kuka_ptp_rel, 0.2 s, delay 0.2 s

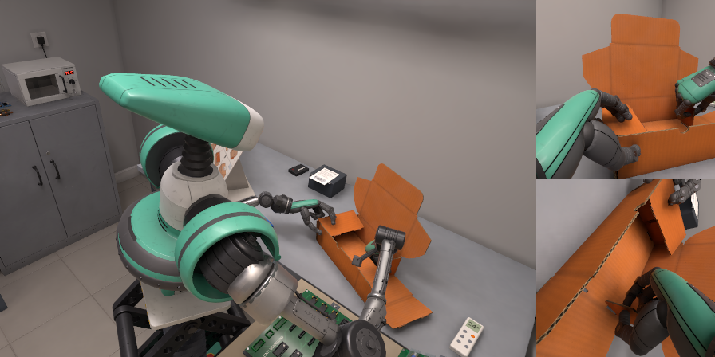R joints 52 41 -51 96 59 -65 -51, 565 -149 41, 40 -27 -88, 15 96 -22, 0, tips 18 35 106, 19 53 108, 6 45 63, -10 43 56, -22 42 51. L joints -5 13 -10 121 41 -33 12, 483 58 79, 37 -70 -61, -88 -6 -47, 42, tips 15 -19 124, 24 -73 125, 8 -79 126, -10 -40 62, -22 -40 57. Torso joints 260. Base. Camera -129 -663 843, 39 75 -54, 90 -44 5

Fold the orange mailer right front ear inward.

R: PTP_REL {A1 -1.64, A2 2.28, A3 2.76, A4 3.08, A5 2.74, A6 0.43, A7 3.24}
R: GRIP(25.4)
R: SET_thumb({thumb_x -2.0, thumb_y -8.9, thumb_z 0.9})
R: SET_index({index_x -0.8, index_y 11.1, index_z -0.1})
R: SET_middle({middle_x 0.0, middle_y -0.1, middle_z 1.1})
R: SET_ring({ring_x 0.0, ring_y 0.0, ring_z 3.0})
R: SET_little({little_x -0.7, little_y -0.4, little_z 3.5})
L: PTP_REL {A1 0.02, A2 -0.08, A3 -0.04, A4 0.00, A5 -0.13, A6 -0.04, A7 0.02}
L: GRIP(45.1)
L: SET_ring({ring_x -1.0, ring_y 0.0, ring_z 1.5})
